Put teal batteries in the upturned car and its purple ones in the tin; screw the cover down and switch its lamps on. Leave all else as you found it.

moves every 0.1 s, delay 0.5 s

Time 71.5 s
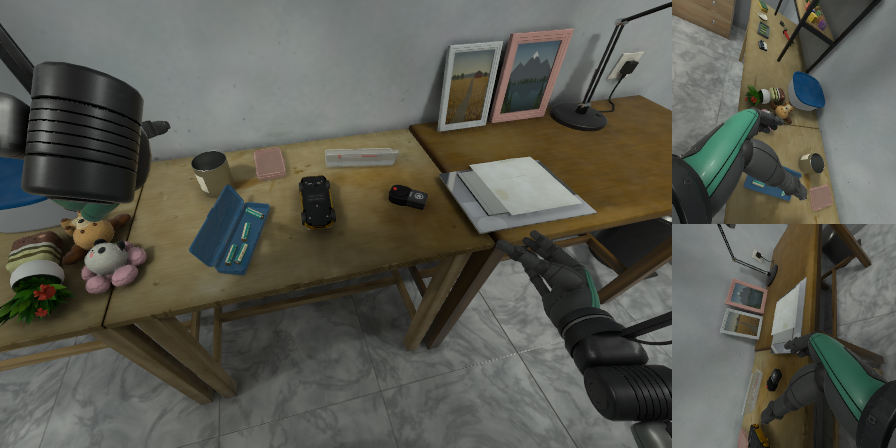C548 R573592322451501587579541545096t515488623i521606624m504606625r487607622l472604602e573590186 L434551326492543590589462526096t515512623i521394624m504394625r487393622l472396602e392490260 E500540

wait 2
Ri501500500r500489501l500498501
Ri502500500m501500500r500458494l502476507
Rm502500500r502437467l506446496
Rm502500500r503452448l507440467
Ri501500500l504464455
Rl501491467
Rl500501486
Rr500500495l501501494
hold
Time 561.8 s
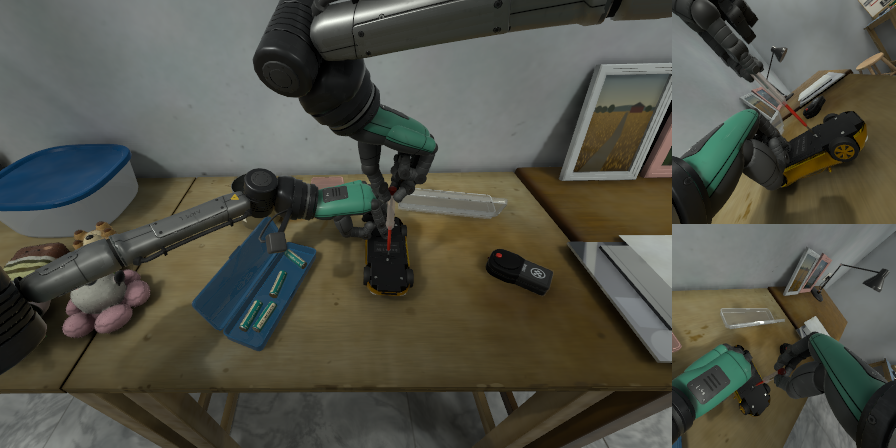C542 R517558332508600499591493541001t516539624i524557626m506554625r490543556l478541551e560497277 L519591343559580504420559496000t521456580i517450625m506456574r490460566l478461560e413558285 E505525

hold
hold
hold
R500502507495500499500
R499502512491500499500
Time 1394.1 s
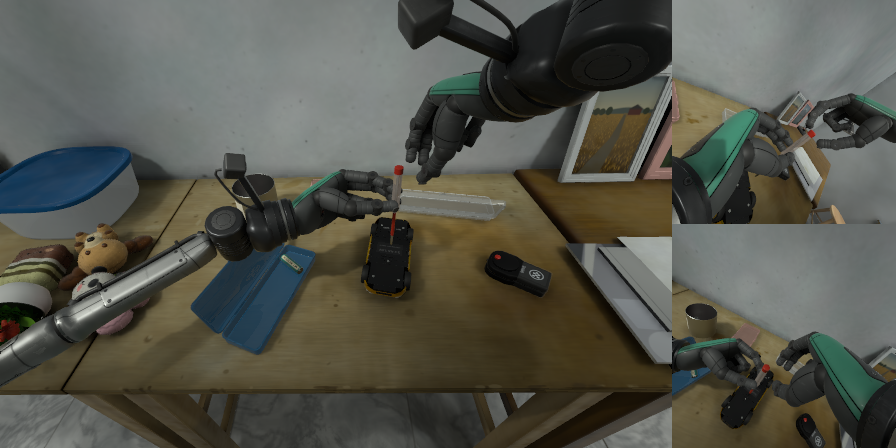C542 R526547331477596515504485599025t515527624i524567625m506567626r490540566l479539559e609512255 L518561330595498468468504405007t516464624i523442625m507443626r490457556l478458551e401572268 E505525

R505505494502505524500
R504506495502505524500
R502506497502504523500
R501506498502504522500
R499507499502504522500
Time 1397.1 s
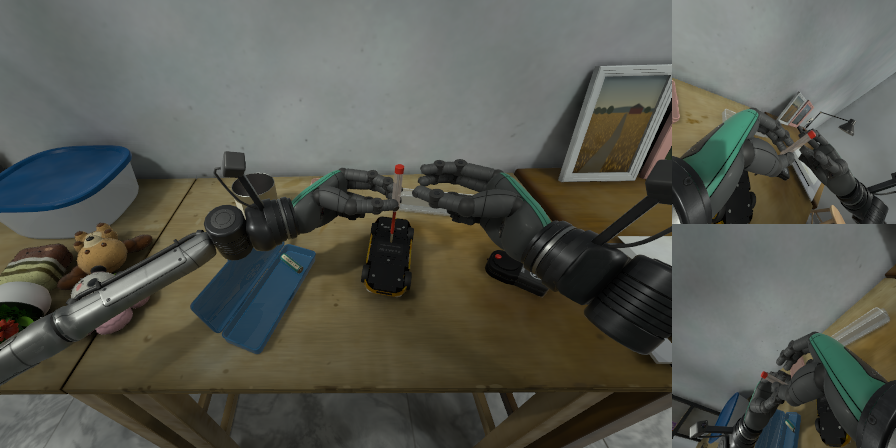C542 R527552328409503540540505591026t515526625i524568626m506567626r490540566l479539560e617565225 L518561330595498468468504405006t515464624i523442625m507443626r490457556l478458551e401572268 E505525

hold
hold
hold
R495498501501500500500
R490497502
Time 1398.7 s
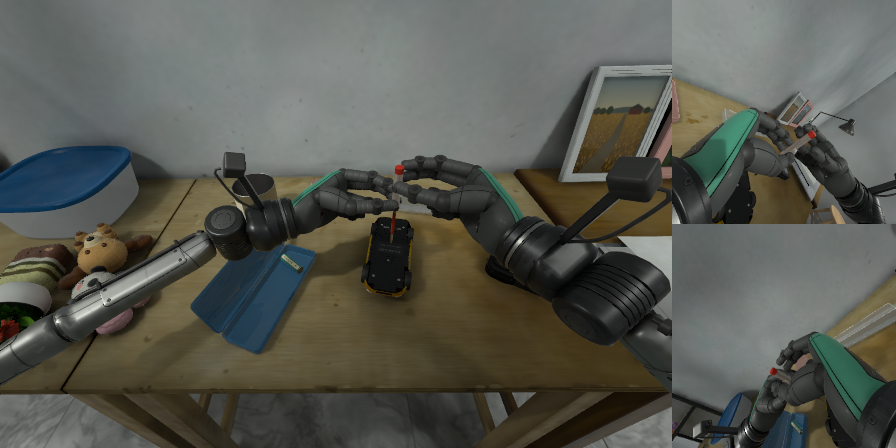C542 R521551330409502540540503591026t515526625i524568626m506567626r490540566l479539560e601585226 L518561330595498468468504405006t515464624i523442625m507443626r490457556l478458551e401572268 E505525

Rt500506500i500494500m500494500
hold
Rt500506500i500493500m500494500
Rt500505500i500493500m500494500
Rt500505500i500493500m500494500
Rt500505499i500493499m500499499
Ri499497498m500497498 Lt502484494
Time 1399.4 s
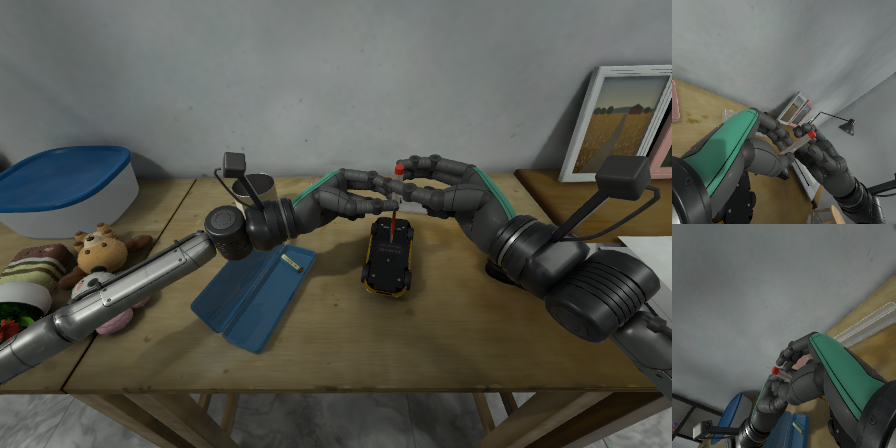C542 R520551330409502540540503591020t515529625i524565626m507564626r490540566l479539560e600586227 L518561330595498468468504405006t515464624i523442625m507443626r490457556l478458551e401572268 E505525

Rt501511496i499495498m499494497r500500498l500500498
Rt502517494i498492497m499491496r500500497
Rt502518493i498491497m499490496r500500497l501500497
Rr500500497
Rt502517494r500500497l501501498
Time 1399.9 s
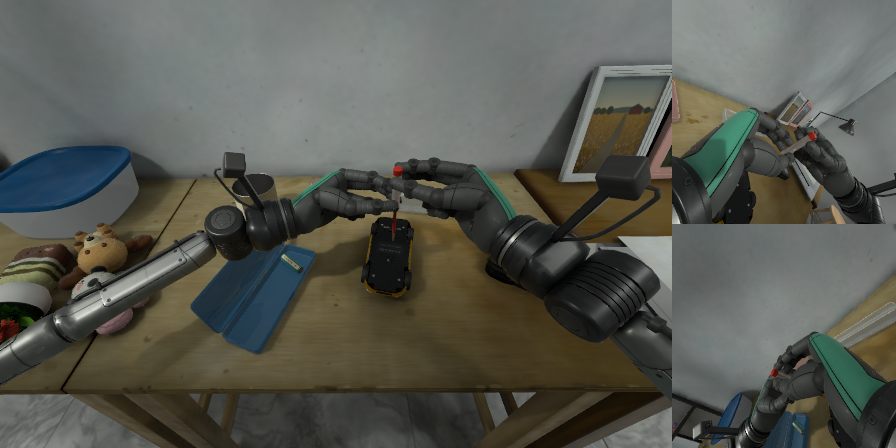C542 R520551330409502540540503591009t515534625i525557626m507559626r490540566l479539560e600586227 L518561330595498468468504405006t514464624i523443625m507443626r490457556l478458551e401572268 E505525

Rr500500497l501500498
Rr500500497l500500498
hold
Rr500501497l500500498
hold
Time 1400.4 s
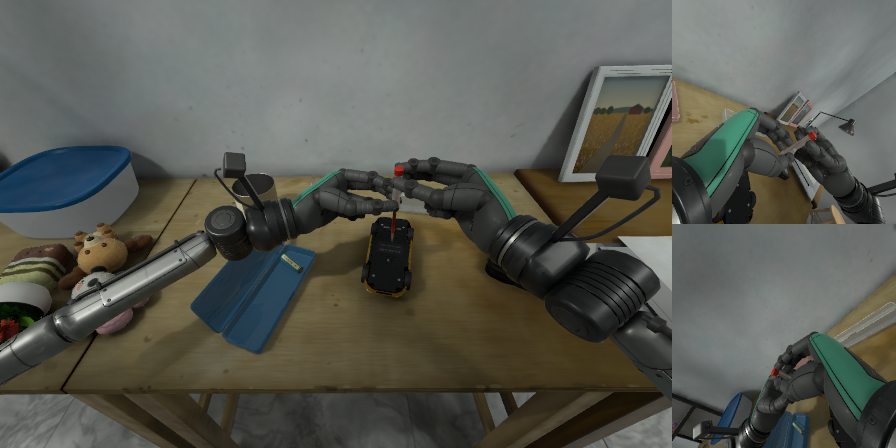C542 R520551330409502540540503591007t515536624i524557626m506558626r490540562l479540556e600586227 L518561330595498468468504405006t515464624i523442625m507443626r490457556l478458551e401572268 E505525

Rl500501498
hold
Ri498491496r499501499
hold
Rr500501499l500501499 Lt503484494
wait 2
Ri498491497r499501500
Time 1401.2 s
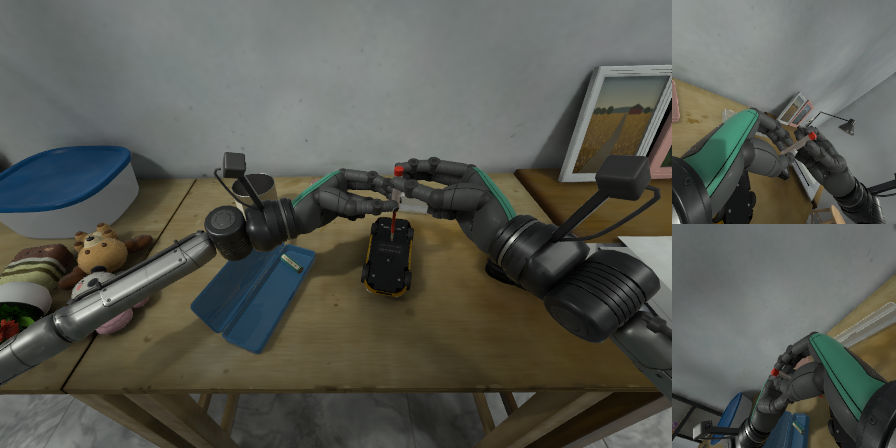C542 R520551330409502540540503591007t515536624i524557626m506558626r490541557l478541552e600586227 L518561330595498468468504405006t515464624i523443625m507443626r490457556l478458551e401572268 E505525

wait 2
Lt501492498i500503499m499504498
Lt499500500i500501500m500501500
Lt500501500i500499500m500499500
Lt500501500i500498500m500498500
Lt500501500i500497500m500497500
Lt500502500i500497500m500497500
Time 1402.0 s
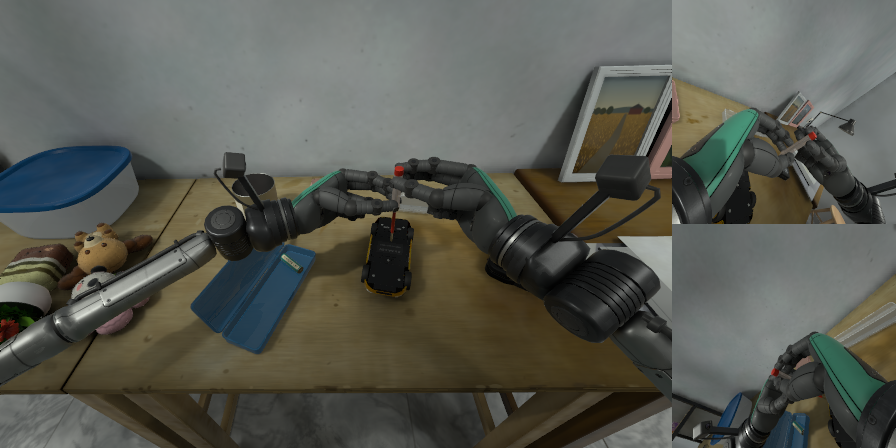C542 R520551330409502540540503591007t515536624i524557625m506558626r490543556l478542551e600586227 L518561330595498468468504405007t515465624i523443625m507443626r490457556l478458551e401572268 E505525

Lt501506500i500495500m500493500r500501502l500501503
Lr500503504
Lt500502500i500497500r500502506l501502506
Lm500499500r500501503l501501504
Lr500500502l500500503
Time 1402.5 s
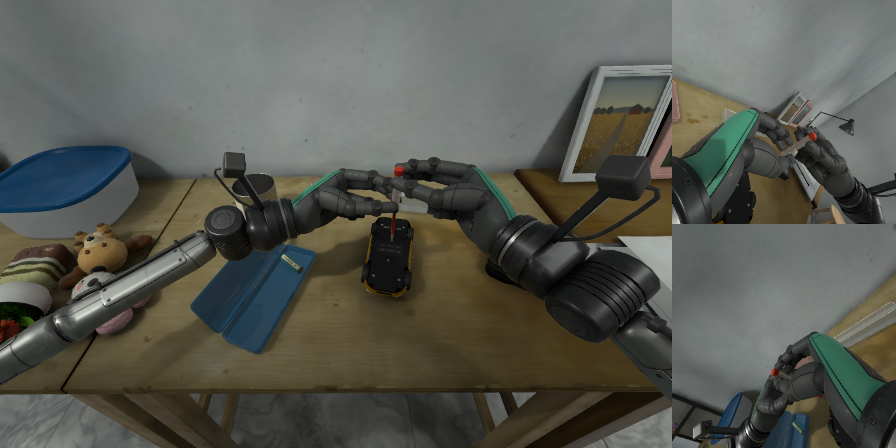C542 R520551330409502540540503591007t515536624i524557626m506558626r489543556l478542551e600586227 L518561330595498468468504405012t514467625i524440625m506441626r490457556l478458551e401572268 E505525

Lr500500502l500500502
hold
Lr500500502
Lr500500502l501500501
Lr500500502
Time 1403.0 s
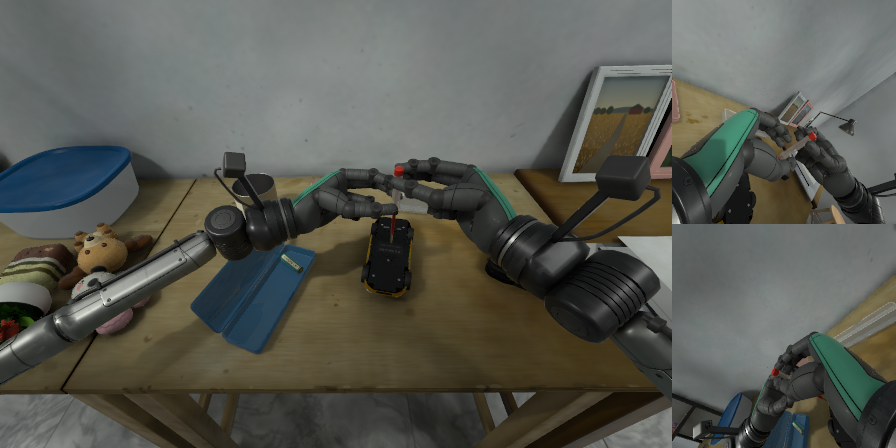C542 R520551330409502540540503591007t515536624i524557626m506558626r489543556l478542551e600586227 L518561330595498468468504405022t515472625i524435625m506434626r490460562l478461556e401572268 E505525

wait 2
L495500501
L491500503
L488500504
L488499504
L483500505
L477500507
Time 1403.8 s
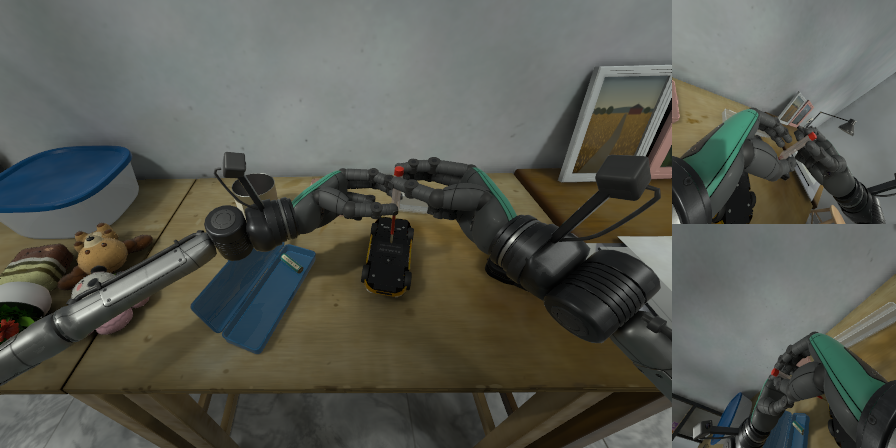C542 R520551330409502540540503591007t515536624i524557626m506558626r489543556l478542551e600586227 L518561330595498468468504405022t515472625i524435625m506434626r490460566l479461559e401572268 E505525

L473500508
L474499508e492498494
L483499505e494497497
Le498498499
hold
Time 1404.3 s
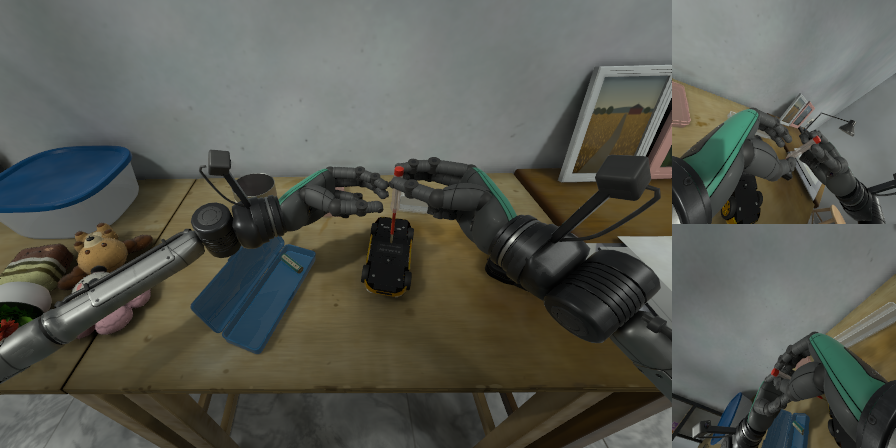C542 R520551330409502540540503591007t515536624i524557626m506558626r489543556l478542551e600586227 L512561332595498468468504405022t515472625i524435625m506434626r490460566l479461559e399572266 E505525

hold
hold
L500500500
Li500499500m500501499
Lt515493499i501487501m500495501r500500501
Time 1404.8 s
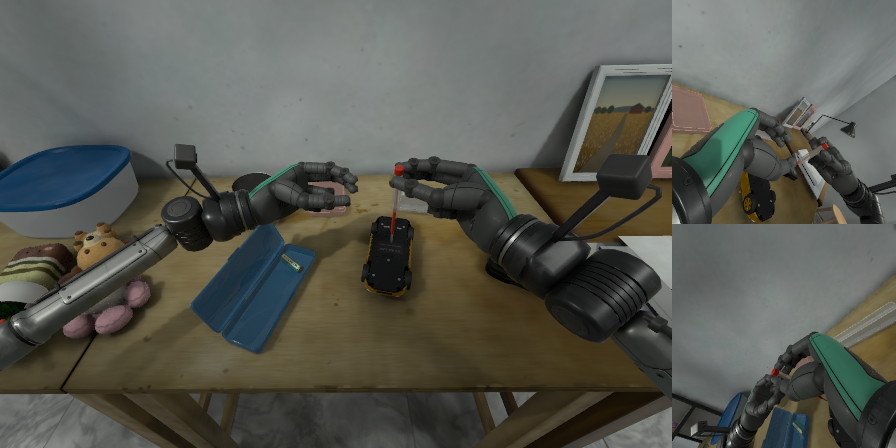C542 R520551330409502540540503591007t515536624i524557626m506558626r489543556l478542551e600586227 L502561336595499468468504405022t515472625i524435625m506434626r490460566l479461559e395571263 E505525

Lt539476491i503464498m500472505r500500517l500502505
Lt548458476i503440485m500439496r496474548l497494529
Lt533447462i501443475m498430481r493422545l488460544
Lt501447458i500464477m498446472r493403513l477426523
Lt489466473i500483485r497427482l483429497
Lt492485487i500495496m499494495r500478488l495463486
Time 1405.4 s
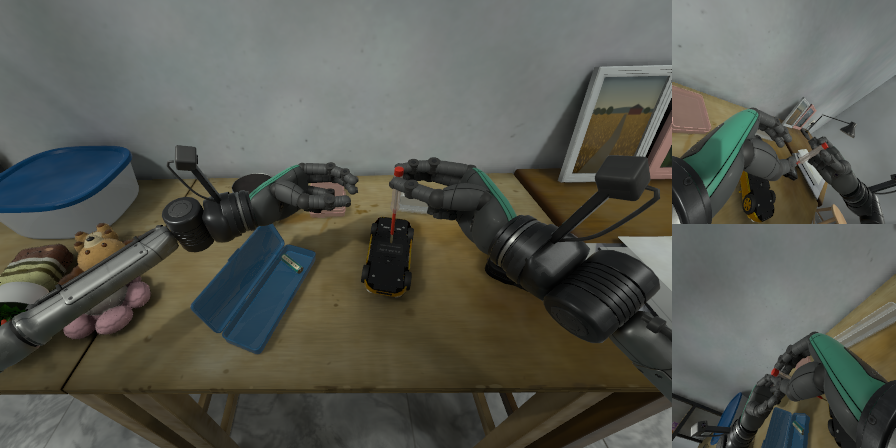C542 R520552330409502540540503591007t515536624i524557626m506558626r489543556l478542551e600586227 L502561336595498468468504405023t519470625i524431626m506433626r490460566l479461559e396572263 E505525

Lt497499500i497506506m499509508r500497498l501488491
Lt497515510i491537525m499548523r501525514l502502502
Lt489529514i490569527m500590503r504568511l507538514
Lt478541507i495576515m502589463r507590475l515573496
Lt469541495i500556500m503552453r506565450l516567466
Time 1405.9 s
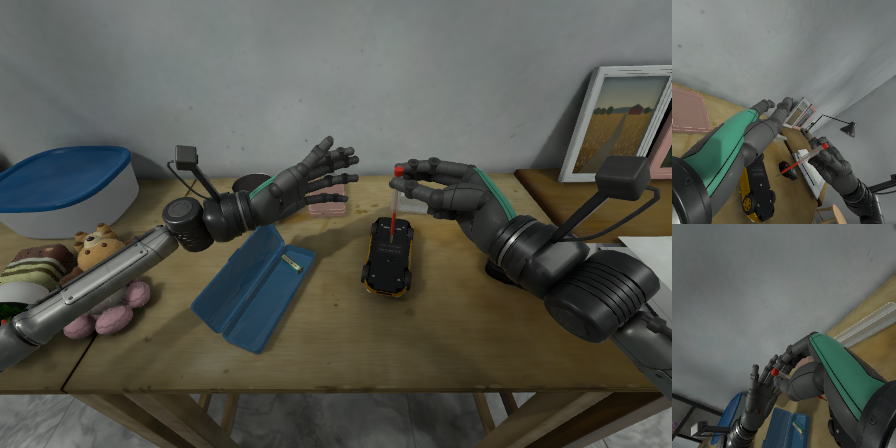C542 R520551330409502540540503591007t515536624i524557626m506558626r489543556l478542551e600586227 L502561336595498468468504405031t561401578i527360600m505350605r483365607l459393598e396572263 E505525

Lt478528493i502527496r503525458l504536458
Li500507498l505507475
Lt495504498i500505499m500501494r500501494l503500492
L500500501502501500500t499502499i500503499m500500495r500500495l501499497
L500501506509504504500t498502499r500499497
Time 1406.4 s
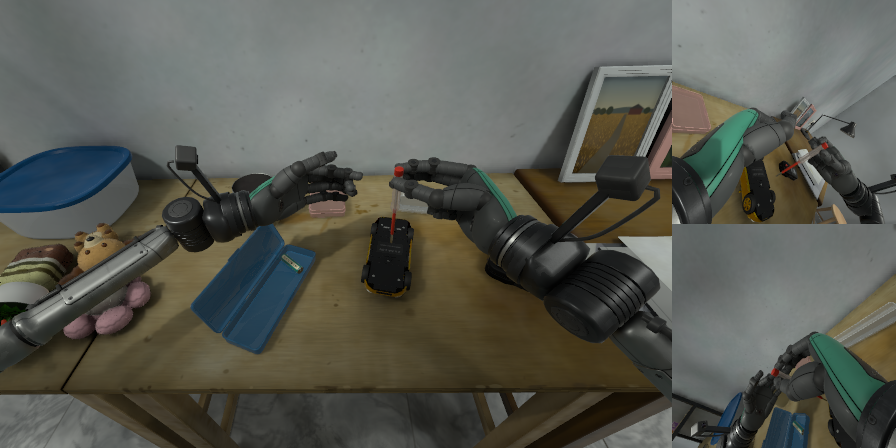C542 R520552330409502540540503591007t515536624i524557626m506558626r489543556l478542551e600586227 L502561336595498468468504405000t545426589i516425629m504442608r487436612l473426603e396572263 E505525

L500503511517507508500i500501500
L500503515523508511500
L500504515524508511500
L500503514524508511500i500499500
L501504513523509512500e515490521
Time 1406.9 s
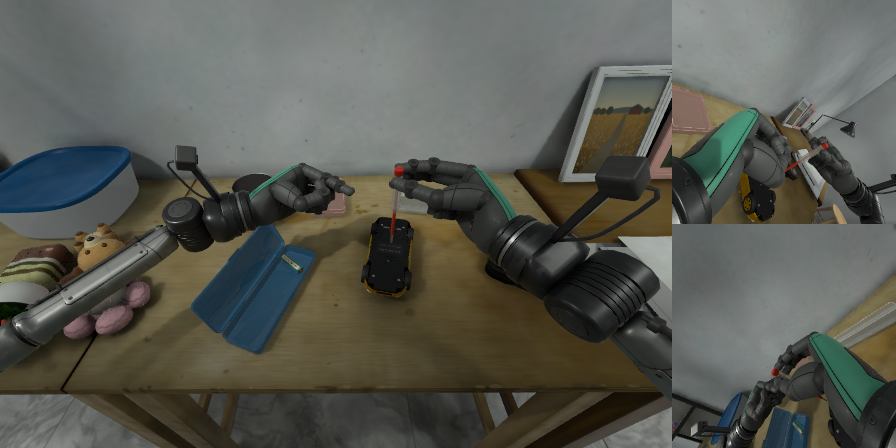C542 R520551330409502540540503591007t515536624i524557626m506558626r489543556l478542551e600586227 L502562336595499467467505406000t523454582i517452625m506457575r490461567l477462560e396572263 E505525

L502505513523509512500e514487520
L503506512523509511500i500498501
L506506509524508511500i500498501
L508508507524508511500
L512510504524508511500
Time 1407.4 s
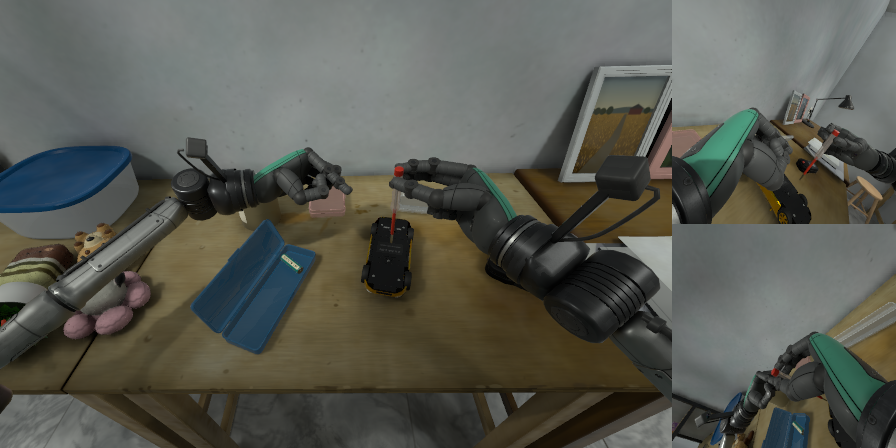C542 R520552330409502540540503591007t515536624i524557626m506558626r489543556l478542551e600586227 L502565342588527460453531418000t521456581i517454624m506457574r490460566l477461560e404571271 E505525

L515512501523509511500
L519514498524509511500
L521516496524509510500
L522517495524509510500e509497506
L523517494523509510500e508496505
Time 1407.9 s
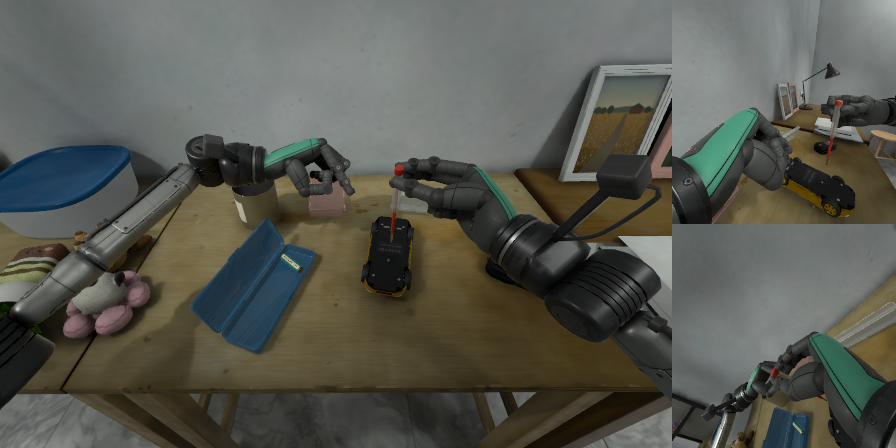C542 R520551330409502540540503591007t515536624i524557626m506558626r489543556l478542551e600586227 L504569347573558465434549444000t521456581i518453624m506457574r490460566l477461560e412566280 E505525

L521518494521508509500
L519517494518506508500
Rt501517494m500492497 L514517495511504505500
L509514496505502502500
L506513497
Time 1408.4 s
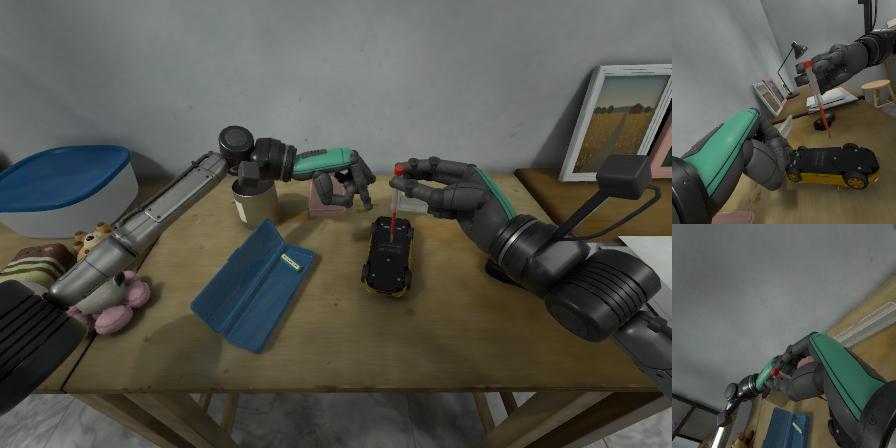C542 R520551330409502540540503591007t515536624i524557626m506558626r489543556l478542551e600586227 L512578347557581484418553478000t521456581i518452625m506457574r490460566l477461560e419564284 E505525

L505511497501500500500
L504506497
hold
L500500500
hold
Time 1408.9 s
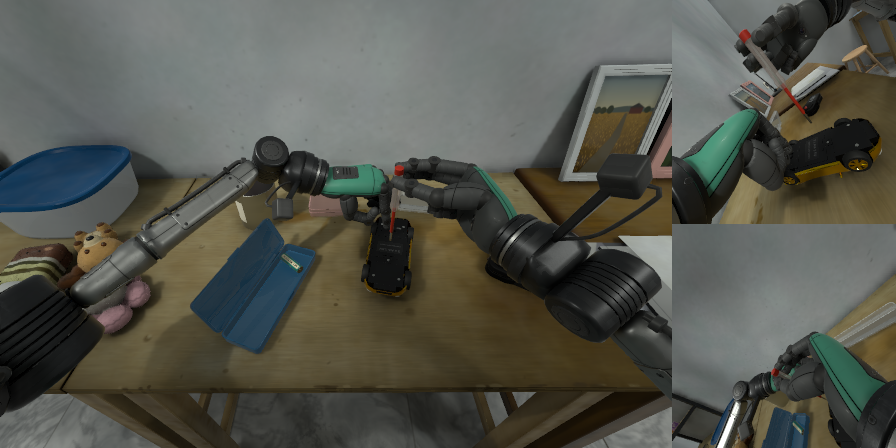C542 R520551330409502540540503591007t514536624i524557626m507558626r489543556l478542551e600586227 L520587345547588500412547499000t521456581i518452625m506457574r490460566l477461560e422565285 E505525

hold
L500501499
L500503499
L500504500
L500504500
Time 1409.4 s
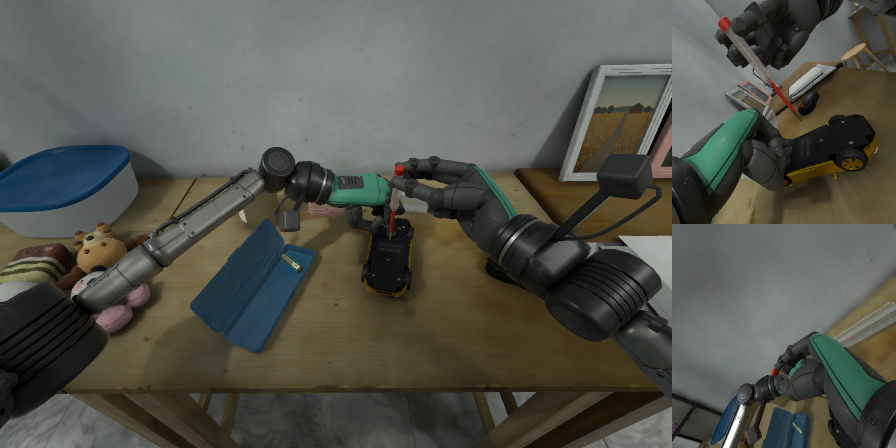C542 R520551330409502540540503591007t514536624i524557626m507558626r489543556l478542551e600586227 L522590344547588501412547500000t521456581i518452625m506457574r490460566l477461560e423566285 E505525

L500505500i499500500
L500507500
L500508500
Rt502517494m499491495 L500510501
hold
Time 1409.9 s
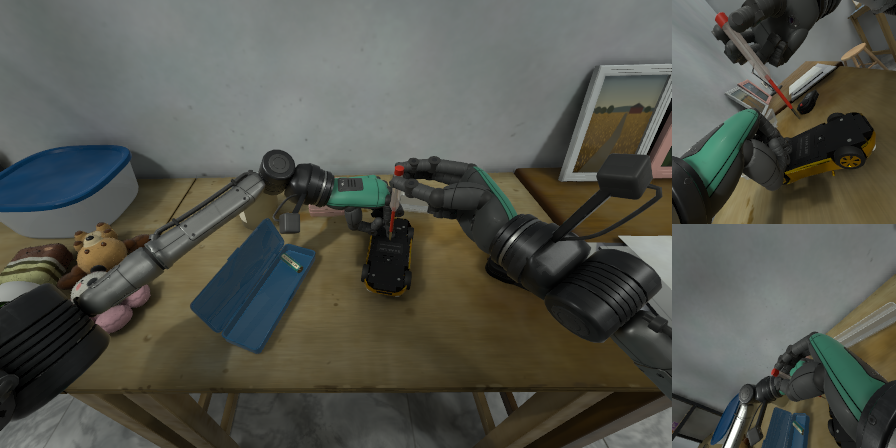C542 R520551330409502540540503591007t514536624i524557626m507558626r489543556l478542551e600586227 L522591344547588501412547500000t521456581i518452625m506457574r490460566l477461560e423567284 E505525

hold
R501506503t502520493i498489496m499490496
R501512504498500500500t503526489i497486495m499487494 Li500502499
R501516504t504527488i497486494m499486493
R501515503498500501500t504528488i497485494
